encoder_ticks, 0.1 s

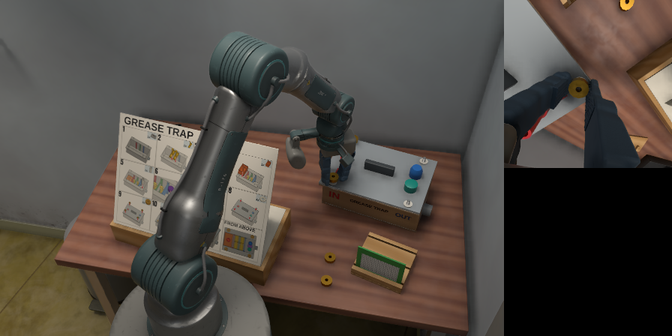R joints 52 32 108 1 40 -52, 354 -414 139, 1 0 -100, 1 100 0, 27. Torso joints 248. Base. Camera -573 -77 1197, 69 -10 -72, -20 -98 -6
2643,2410,3274,2058,2501,1455,27,248,0,0,2048

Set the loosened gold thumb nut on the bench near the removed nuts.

2648,2407,3279,2049,2501,1127,23,248,0,0,2048
